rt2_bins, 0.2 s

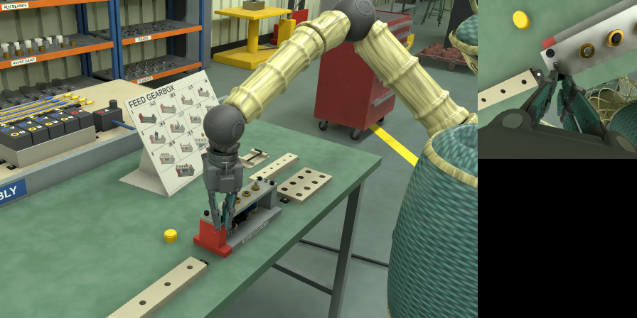R 518 296 931, 0 -1 -100, -64 -76 1, 11. Base. Camera -40 1022 1527, 52 -73 -44, -80 -60 4

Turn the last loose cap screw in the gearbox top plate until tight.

0 130 130 128 129 128 88 255 128 128 128
